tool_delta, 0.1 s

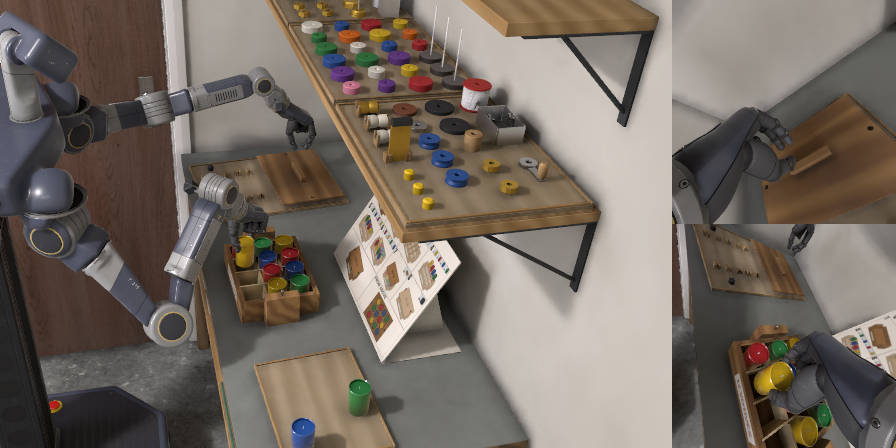R -164 1078 1501, 0 100 0, 48 0 88, 25, tips 15 19 124, 16 72 126, 6 45 63, -10 42 56, -22 42 51. L -50 1077 2003, 0 100 0, -94 0 -33, 16, tips 15 -32 124, 23 -63 125, 6 -62 125, -10 -40 66, -21 -39 60. Base. Camera 2026, 3 56 83, 100 -5 0

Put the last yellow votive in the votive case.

R500501520500500500485t501518496i502482495m500500500r500500500l500500500 L500500500500500500499t500499500i500500500m500501500l500500500 B500500500
